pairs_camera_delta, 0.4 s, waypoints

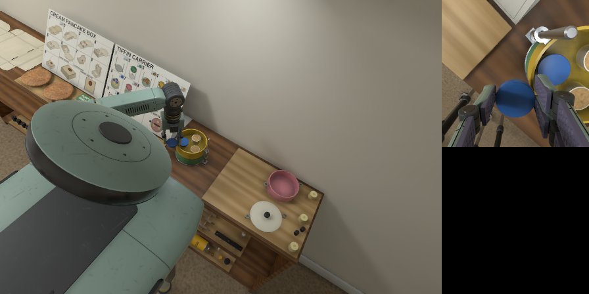R -204 -33 1125, -15 59 79, 96 -11 27, 45. Base. Camera 1037, 15 -59 -79

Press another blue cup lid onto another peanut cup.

position x=+85 y=+0 z=+7 rotation rx=+2.4 ry=-9.2 rz=-13.4 grip=-10 | base forward=+0 left=+0 turn_left=+0.0
